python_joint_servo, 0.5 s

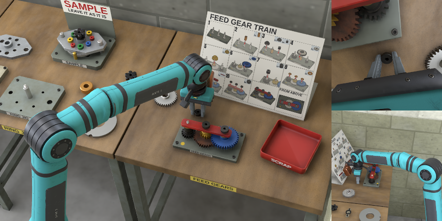R joints 30 10 96 0 73 -32, 662 -343 15, -1 0 -100, -4 100 0, 27. Camera -524 -809 1565, 57 29 -77, 36 -93 -8
arm.servo_j([0.519, 0.182, 1.680, 0.001, 1.282, -0.562])
arm.gripper.move(0.027)

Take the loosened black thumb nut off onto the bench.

arm.servo_j([0.520, 0.179, 1.686, 0.006, 1.272, -0.532])
arm.gripper.move(0.044)
